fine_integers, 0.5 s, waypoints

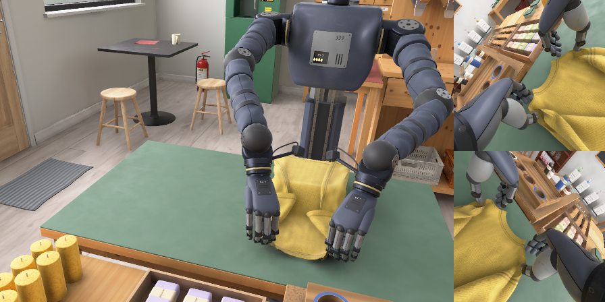R 731 -49 38, -4 -3 -100, 89 46 -5, 28, tips 15 25 124, 21 68 125, 4 69 125, -12 69 121, -28 71 110. L 723 119 38, -5 2 -100, -92 39 5, 28, tips 15 -26 125, 21 -68 126, 4 -68 125, -13 -69 122, -28 -71 109. Base. Camera 1445 77 583, -86 -28 -43, -32 95 3
73114,-4936,3774,-16186,-26658,711,2817,1476,2530,12419,2101,6840,12542,394,6854,12498,-1231,6880,12127,-2775,7062,10951,72270,11914,3751,17120,-25996,-712,2760,1506,-2577,12456,2090,-6837,12561,380,-6836,12532,-1258,-6884,12176,-2783,-7065,10923,0,0,0

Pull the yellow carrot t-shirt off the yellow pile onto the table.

72301,-5540,9504,-14866,-27708,35,3012,1481,2462,12421,2101,6943,12543,394,6956,12498,-1229,6920,12124,-2772,7082,10952,71537,12269,9504,15841,-27120,-20,2975,1504,-2462,12456,2087,-6841,12560,379,-6964,12533,-1258,-6981,12176,-2783,-7147,10923,-2,0,0
